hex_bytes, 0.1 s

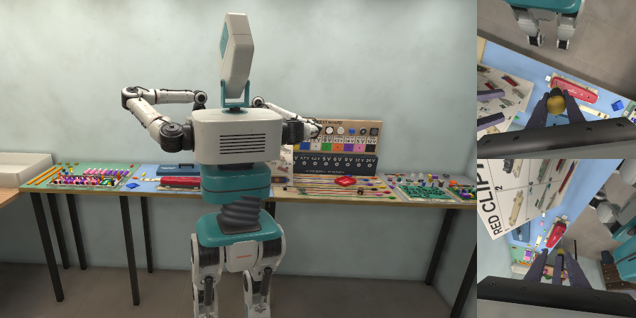R -67 458 1464, -66 73 -16, 24 0 -97, 44. L -179 490 1415, 0 100 0, -87 -1 -48, 35. Base. Camera 712, 1 35 94, 100 -2 0

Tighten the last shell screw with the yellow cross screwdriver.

800800800800800800A85800800800800800800FD3800800800
